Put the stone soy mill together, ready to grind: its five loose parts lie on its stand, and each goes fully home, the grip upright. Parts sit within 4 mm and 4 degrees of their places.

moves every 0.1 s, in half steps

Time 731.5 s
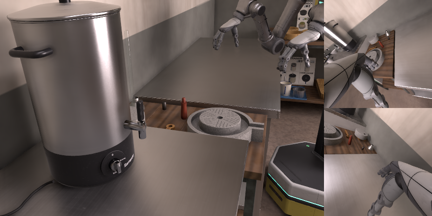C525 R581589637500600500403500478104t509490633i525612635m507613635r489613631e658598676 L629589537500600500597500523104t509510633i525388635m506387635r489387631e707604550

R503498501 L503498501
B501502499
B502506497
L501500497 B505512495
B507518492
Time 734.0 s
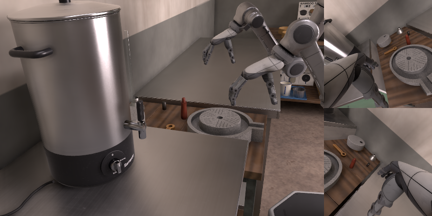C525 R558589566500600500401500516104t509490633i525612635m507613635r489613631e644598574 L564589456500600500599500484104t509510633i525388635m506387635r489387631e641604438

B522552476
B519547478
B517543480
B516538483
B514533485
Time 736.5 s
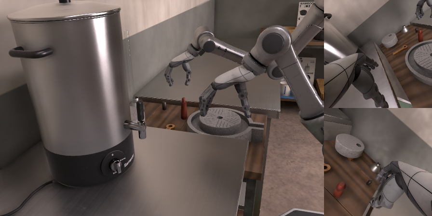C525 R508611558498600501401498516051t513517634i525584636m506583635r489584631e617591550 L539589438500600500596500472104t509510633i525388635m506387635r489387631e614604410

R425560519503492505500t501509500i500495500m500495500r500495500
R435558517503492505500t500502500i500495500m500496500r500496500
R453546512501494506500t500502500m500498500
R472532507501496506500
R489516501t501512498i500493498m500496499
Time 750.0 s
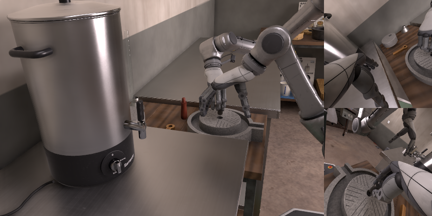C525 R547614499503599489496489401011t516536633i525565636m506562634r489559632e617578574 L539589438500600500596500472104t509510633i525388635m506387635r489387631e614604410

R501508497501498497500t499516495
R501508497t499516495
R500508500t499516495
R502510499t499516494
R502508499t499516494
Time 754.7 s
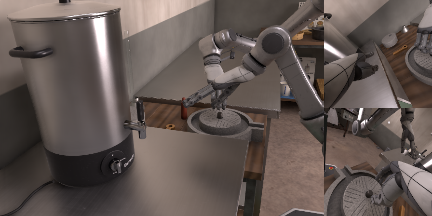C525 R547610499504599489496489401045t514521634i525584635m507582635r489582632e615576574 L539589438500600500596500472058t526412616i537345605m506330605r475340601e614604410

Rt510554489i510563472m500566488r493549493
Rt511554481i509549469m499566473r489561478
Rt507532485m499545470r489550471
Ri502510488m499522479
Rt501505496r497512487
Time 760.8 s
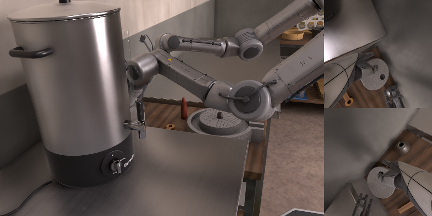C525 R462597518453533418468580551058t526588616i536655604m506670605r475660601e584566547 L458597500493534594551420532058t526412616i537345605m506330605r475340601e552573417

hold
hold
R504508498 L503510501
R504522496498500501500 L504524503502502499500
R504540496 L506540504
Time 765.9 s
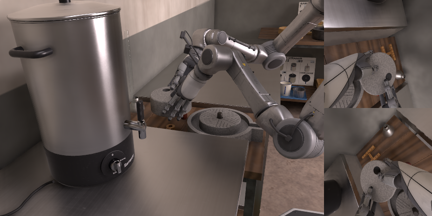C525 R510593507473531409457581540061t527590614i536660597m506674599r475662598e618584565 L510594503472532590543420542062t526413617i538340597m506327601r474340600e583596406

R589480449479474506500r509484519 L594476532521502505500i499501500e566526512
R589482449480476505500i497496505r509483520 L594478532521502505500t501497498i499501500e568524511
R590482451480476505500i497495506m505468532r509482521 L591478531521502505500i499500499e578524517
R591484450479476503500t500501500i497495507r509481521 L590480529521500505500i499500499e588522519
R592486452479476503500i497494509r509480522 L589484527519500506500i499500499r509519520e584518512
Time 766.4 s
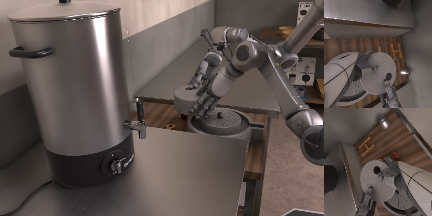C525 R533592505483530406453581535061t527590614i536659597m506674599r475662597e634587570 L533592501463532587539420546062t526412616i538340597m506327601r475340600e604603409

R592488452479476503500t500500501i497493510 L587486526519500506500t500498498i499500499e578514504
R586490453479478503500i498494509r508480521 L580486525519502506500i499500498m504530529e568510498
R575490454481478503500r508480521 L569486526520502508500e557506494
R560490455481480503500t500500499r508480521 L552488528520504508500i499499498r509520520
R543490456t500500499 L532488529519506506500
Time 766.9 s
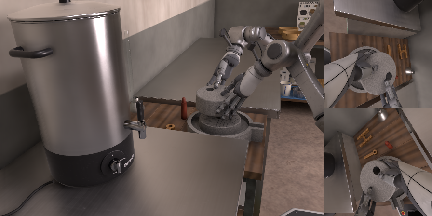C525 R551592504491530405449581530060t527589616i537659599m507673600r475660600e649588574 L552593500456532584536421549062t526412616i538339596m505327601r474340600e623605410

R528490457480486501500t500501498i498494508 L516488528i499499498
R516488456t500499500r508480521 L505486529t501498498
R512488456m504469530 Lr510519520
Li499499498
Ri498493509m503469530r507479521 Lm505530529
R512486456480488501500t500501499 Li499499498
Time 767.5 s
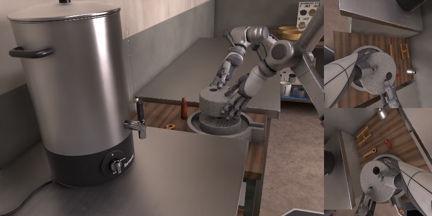C525 R554593504492529405449581529061t526588615i537658600m507673601r476660600e651588574 L555593499456532584535420549063t526412616i537339595m505327600r474340600e626605410

R512488456r507479521 L499486530r511520521
R512492456 L498490528
R511498454t500501499 L498496528m506531530
R511502454479488502500 L498500528516510510500
R511504454t500502499i497493509m502470529 L498502528r511521521
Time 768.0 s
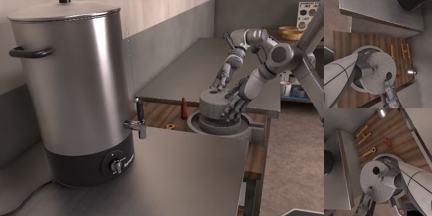C525 R554596504493529404448581528061t527589615i537658600m507673601r476660601e652588574 L555596499456532584535421549063t526412616i537339595m505327600r474340600e627605409

R511504454479490502500t500500501 L498502528e488500481
R511504454t500502499 L497502530r512521521e487500482
R511504454t500500501 L497502530i499500498
R511502454r506480520 L497498530r512521521
R511498454 L499496530m507531530
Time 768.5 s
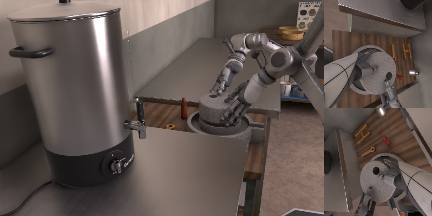C525 R554599504492529405448580528060t527589616i537658600m507672601r476659601e654589572 L555600499456532584536421550063t526412616i537339595m506327600r475340600e627605406

R511498454t501502498m502470529 L497496530517510507500
Rt500501499i497493508 L495494531517510507500
Rt500500499 L495494531t501497498
Rt500499500r505482519 Li500500498
hold
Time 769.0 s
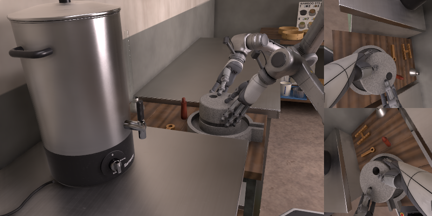C525 R554600504492530405448580529060t526588616i537657601m507672602r476659602e654590572 L555600499455533583536421550062t526412616i537339596m506327601r475340601e627605407

R509496455m501471528r504482518 L496494529
R508498458r504482518 L496496529517510507500i500499498
R509500460479490499500r504483518 L497500526514508506500
R508504462481492498500i498495506r504484517 L495504522513508505500i500499497
R505506466482492500500t500502499i498496505r503485516 L496506520512506505500r511519519
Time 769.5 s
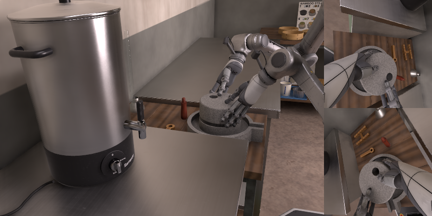C525 R554601504491532406448579532060t526585618i537655604m506669606r477657605e654590572 L555601498455534582535422552063t526414618i537340597m506329604r476342603e628605407

R505508469482492500500t501503498i498497504r503486514 L495508518512506505500i499500498
R504510471481492498500i498499502m501475523r503487512 L496510515511506504500t501496496i500501502r511517517
R501512475483494497500t501506495i499500500m501476521r502489510 L496512511510506502500i500502502r511515515
R499510485486494498500t502507494i500502497m500479519 L496506504511506504500t501494495m506526523r510514514e497500475
R497504495485494496500t502507494i502504495m500482515r500492506 L499494494513506503500t501494495m505525522r509513514
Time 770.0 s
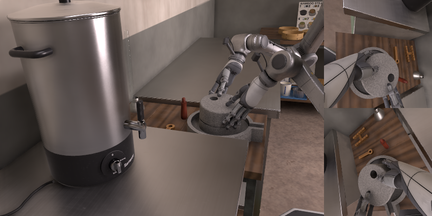C525 R554602506490535407448578535059t525582620i535654605m507661615r478649613e653590572 L556603496454536581533422553061t525416619i537343600m508334610r478346608e628605406

R496494506487494495500t502509492i502504495m500485513r499496503 L501486484513504503500m504523520r508511511
R497482513492496497500t502510492m501489509r499500498 L501474479510504502500t502491492m503520517r507508508
R494460514498496501500t501503498m501494505r498505493 L500454478503504501500t501497497m501514512r505506506e482500491
R487434518508494503500t499498502m501500500r499509489 L496430473493506499500t499502502m501508507r503501501e458500519
R483424520513496503500t499497503m501504497r498510489 L491424473487506497500t499504504m500505504r500495495e446498540
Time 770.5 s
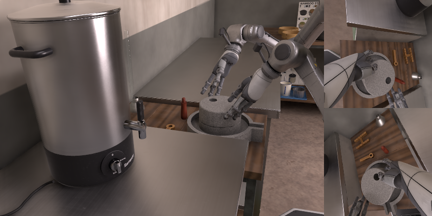C525 R551592511493539408448577537049t527590614i537658601m507654622r476650612e647585578 L556592489457539581532423554046t527409614i537342600m512351626r485355618e626605405

R482436518513496503500m500514486r499509489 L488436477487504497500m496489491r492489489e449498541
R488456512510496502500m499514485r499508490 L493456481490502498500m495484485r491488487e461496530
R496478502 L498476487m495483483r492490489e481498516
R501492497m499505494 Lm498489487r496493491
hold
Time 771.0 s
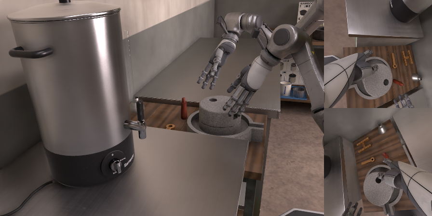C525 R548585513494544410447575540059t526589616i537658601m506670605r476657605e640580583 L554585486459545579532425558058t526411616i537342600m506332607r475342603e618605412

hold
Lm500499499
hold
R500500496 L500500496
R500500496 L500500496
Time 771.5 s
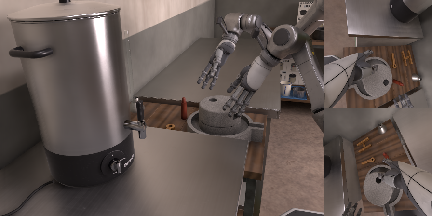C525 R548585514494544410447575540059t526589616i537658601m506670605r476657605e640580583 L554585486459544579532425558059t526411616i537342600m506330605r475340601e618604412

hold
hold
Lt500502501i499501502
R501498497 Lt496519511i497506508m500506507r501505506
Lt489552522i493522523m500519518r504541527
Lt485581518i491538530m500542527r511593517
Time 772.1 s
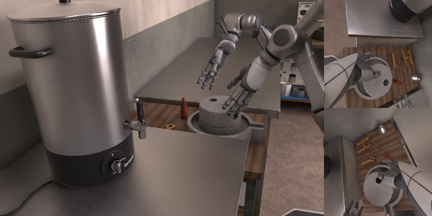C525 R548585513494544410447575540059t526589616i537658601m506670605r476657605e640580582 L554585486459544579532425558077t520443632i532355615m506343618r478365622e618605412

Lt487574508i492532523m501540521r513606472
Lm501536511r509570446
Lt496525495i498511505r504525456
Lm500510501
Lr500501493
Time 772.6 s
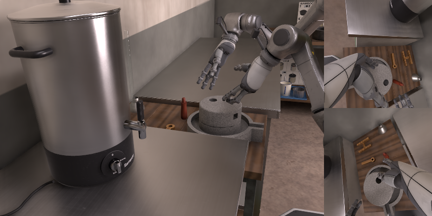C525 R548585513494544410447575540059t526589616i537658601m506670605r476657605e640580582 L554585486459544579532425558104t509508633i526386634m507387635r490457575e618605412

Rt500498502i500499502r500503496
Rt496481512i497490512m500494508r500499501 Lt500501500
Rt490448521i493478522m501480519r505455525
Rt485420517i490462529m501457527r511405512
Rt487426507i492471520m501453522r513394467
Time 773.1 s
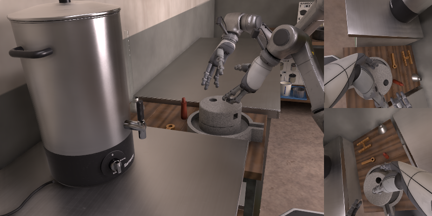C525 R548585513494544410447575540089t514528638i528629627m507638630r484585628e640580582 L554585486459544579532425558104t509510633i526387635m507387635r489457571e618605412

Rr508434442
Rt496474495i498489505m500483503
hold
Rr500500496
L496498497500502500500t500497501i500504501m500503500
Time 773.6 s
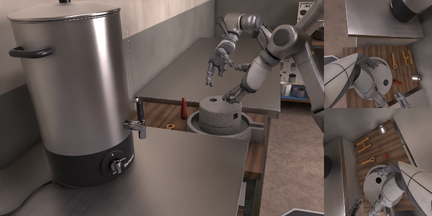C525 R548585513494544410447575540104t509490633i525613635m507613636r489543572e640580582 L554585486459544580532425558104t509510633i526387635m507387635r489457571e618605412

L490498498497506504500t501494501i500508501m500507500
L480500501494512505500t501491500i500510500m500510500
L469504504487520506500t502490500i500510500m500511500
L459506507484526508500t502491499i500510499m500511500e437492480
L454508507485528510500t502491500i500510500m500511500e429488475
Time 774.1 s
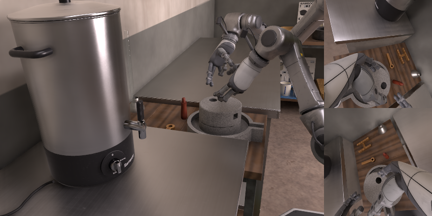C525 R548585513494544410447575540104t509490633i525613635m507613636r489543572e640580582 L546587488470550581547434559077t511496634i525404635m507403635r489457571e608603409

L455510509485528510500t502490500i500511500m500511500e433486473
L455510509483530511500t502489500i500511500m500511500e429480468
L455510509483530511500t502489500i500511500m500511500e421474463
L454512507485528510500t502489500i500510500m500511500e428474467
L455514509485530510500t501491500i500505500m500505500e437474473
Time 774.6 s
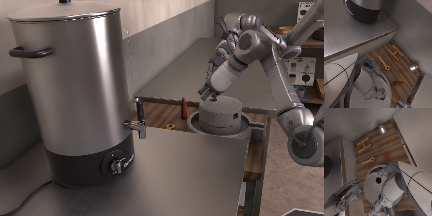C525 R548585513494544410447575540104t509490633i525613635m507613636r489543572e640580582 L533591491487561578568448552044t514480634i525420635m507420635r489457571e588598400

L455514509483530511500t500498500i500504500m500504500e442472477
L455514509483530511500t500498500e444470481
L458516510483530511500e445468483
L458518510483528511500t501490499i500505499m500505499r500500498e447468484
L458518510485528510500t500499500i500499500m499500500r501500500
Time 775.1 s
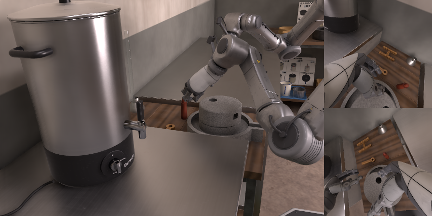C525 R548585513494544410447575540104t509490633i525613635m507613636r489543572e640580582 L521597494501573568585463538033t515473633i525425635m507424635r489457570e573590395

L458520510484530508500i500499500m500499500r500500501
L460520509482530509500r500500501
L462522510483530511500
L462524510483530511500
L463524511485530510500
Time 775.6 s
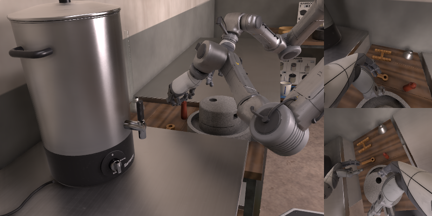C525 R548585513494544410447575540104t509490633i525613635m507613636r489543572e640580582 L510603497512584553595476517038t514477634i526423635m507422635r489457571e561581394

L463526511485528510500e462466503
L465528511483528511500e462466505
L469530509483530511500e469470509
L470532508483530511500e473472513
L473534509486528512500e477476516
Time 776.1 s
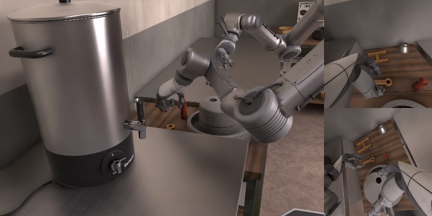C525 R548585513494544410447575540104t509490633i525613635m507613636r489543572e640580583 L501612500516592535599485492038t514477634i526423635m507422635r489457571e552572396

L476538510485528510500
L479540508483530511500
L485540505483530511500
L488540504485528510500
L493534504487524509500
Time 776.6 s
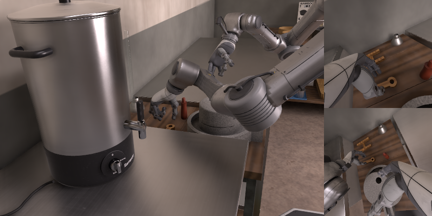C525 R548585513494544410447575540104t509490633i525613635m507613636r489543572e640580582 L496623501515597517595491470038t514477634i526423635m507422635r489457571e547567401

L498526501492516506500
L502514499496510504500
L502504499
hold
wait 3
L504498498
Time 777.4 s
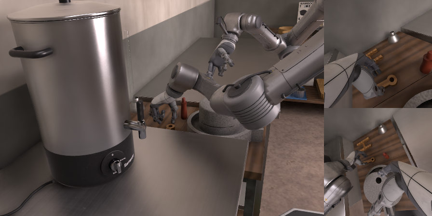C525 R548585513494544410447575540104t509490633i525613635m507613636r489543572e640580582 L495627501513598512592492462038t514477634i526423635m507422635r489457571e547567403

L504498500
hold
hold
hold
L501504497
L504512498
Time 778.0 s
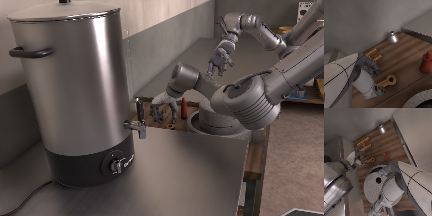C525 R548585513494544410447575540104t509490633i525613635m507613636r489543572e640580582 L495627501513598512592492462038t514477634i526423635m507422635r489457571e547567403

L504522498
L501532497
L501536497
L504534498
L504524498e503504510
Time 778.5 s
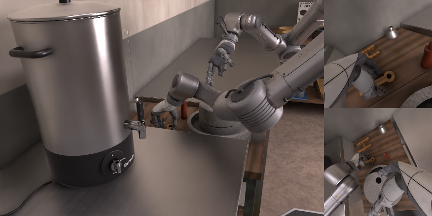C525 R548585513494544410447575540104t509490633i525613635m507613636r489543572e640580582 L496636501514598511592492462038t514477634i526423635m507422635r489457571e550570405

L501514497
L499506498
hold
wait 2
Lt500497500i500503500m500503500
L502500499t501493500i500506500m500507500
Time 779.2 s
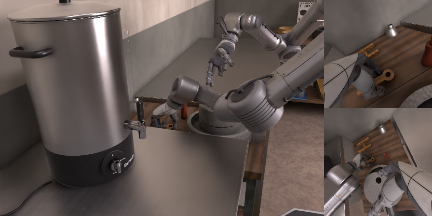C525 R548585513494544410447575540104t509490633i525613635m507613636r489543572e640580582 L496638501513598512592492462038t514477634i526423635m507422635r489457571e550571406

Lt502490500i500509500m500510500
Lt502490500i500511500m500511500
Lt501491500i500510500m500505500
Lt500499500i500505500m500505500
Lt500495498m500504498
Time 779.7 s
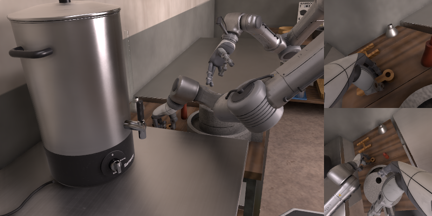C525 R548585513494544410447575540104t509490633i525613635m507613636r489543572e640580582 L496639501513598512592492462017t516467635i526434636m507433636r489457571e550571406

Lt502480492i498509496m499510495r500500497
Lt504465485i497515493m499515492
Lt504463483i497517492m499517491r500500497
Lt504465484i497519493m499518492r500500497
L501496497t504465484r500500497
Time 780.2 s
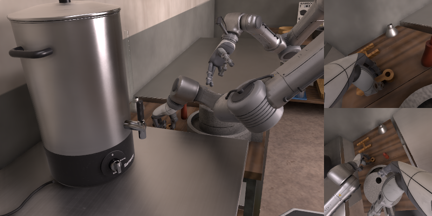C525 R548585513494544410447575540104t509490633i525613635m507613636r489543572e640580582 L496639501513598512592492462014t516465633i526435635m508435635r489457568e550571406

L501488497t504465484r500500497
L502478499t504465484m497518491r500499497
L504462498500506500500t504466485i497518493r500499497
L504448496500514500500t504468486i497517493m498517491r500499497
L508438494500522500500t503468486
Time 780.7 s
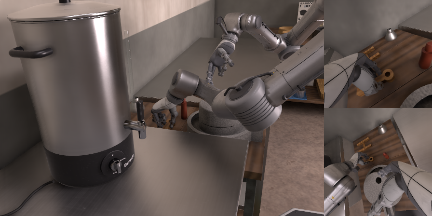C525 R548585513494544410447575540104t509490633i525613635m507613636r489543572e640580582 L496631501513599511590493457014t516465633i526435636m505435635r489456563e547568403

L513434491499530498500t503468486m501516492r500499498
L522434489499534498500t503468486e465446466
L527438487499536498500t503468486r500499499
L533442481499538498500t503468486r500499499
L539444479501538497500t503468486
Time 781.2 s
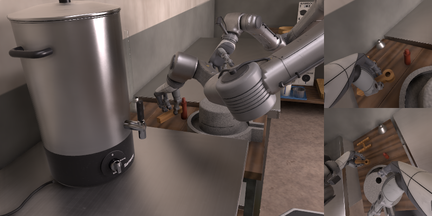C525 R548585513494544410447575540104t509490633i525613635m507613636r489543572e640580582 L501616499516599506575492434014t516465633i526435635m506435635r489454561e540555393

L542448477501536497500t503468486
L546452475499536498500t503468486
L550456475499536498500t503468486
L552458474501536497500t503468486
L555464471501538497500t503469487
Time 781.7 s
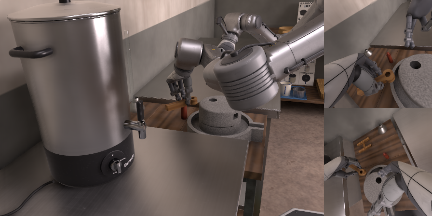C525 R548585513494544410447575540104t509490633i525613635m507613636r489543572e640580582 L514602491517599500545492411014t516465633i526435635m506435635r489454560e536543382

L555468471499538498500t503469487
L556470470499536498500t503469487e491456478
L559474471499536498500t503469487
L561476470499538498500t503469487
L561480470498538496500t503469487
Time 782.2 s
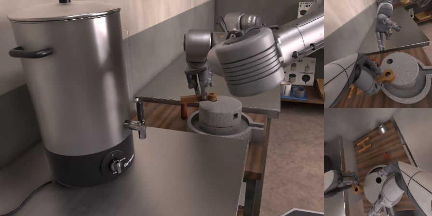C525 R548585513494544410447575540104t509490633i525613635m507613636r489543572e640580583 L530595483515599494512492401014t516465633i526435635m506435635r489454560e535533374

L561484470499536498500t503469487
L563486469499536498500t503469487
L565490468499536498500t503469487
L564494471499536498500t503469487
L563500469499536498500t503469487
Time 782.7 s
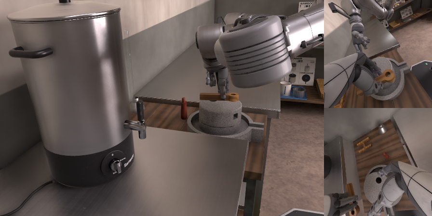C525 R548585513494544410447575540104t509490633i525613635m507613636r489543572e640580582 L546592475512599489478492403014t516465633i526435635m506435635r489454560e536528369

L563504469498538496500t503469487
L563510469498538496500t503469487
L561516470499536498500t502469487
L558526473500536500500t502469487i496517493
L556534474499536498500t502469487
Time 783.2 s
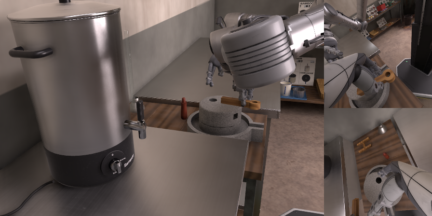C525 R548585513494544410447575540104t509490633i525613635m507613636r489543572e640580583 L562596466508599485446492416014t516465633i526435635m506435635r489454560e536529368

L547542479499536498500t502469487
L540550482499536498500t502468486e496522524
L530554488500534500500t502468486
L519554493500532500500t502468486i498518492
L512542496500524500500t502468486
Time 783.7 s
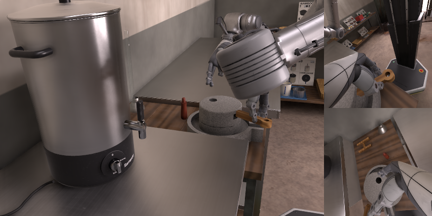C525 R548585513494544410447575540104t509490633i525613635m507613636r489543572e640580582 L571608462504598483423492437014t516465633i525435635m506435635r489454560e536536374

L506526499500514500500t502468486
L504512500500508500500t502467486
Lt502467486m499517492
Lt502467486
Lt502467486
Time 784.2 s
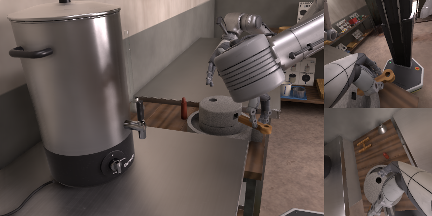C525 R548585513494544410447575540104t509490633i525613635m507613636r489543572e640580582 L572614462502598483417492445014t516465633i526435635m506435635r489454560e536538377

L499498498501500502500t502467486
L496504500506506504500t502467486
L493508499513512505500t502467486
L490510498518514505500t502467486
L488510499518514505500t502467486
